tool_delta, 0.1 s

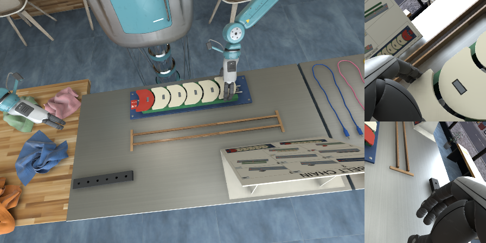R -548 583 248, 0 100 0, 87 0 -50, 27, tips 15 26 124, 23 68 125, 6 68 125. L 120 685 433, -9 100 -1, -11 0 99, 96, tips 15 14 122, 21 -110 122, 5 -108 125. Base. Camera 736, -9 93 37, 100 10 0

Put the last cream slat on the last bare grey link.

R500500500500500500501t500499500i500500500m500500500 L500500502500500500497t500491502i500510504m499504500 B500500500
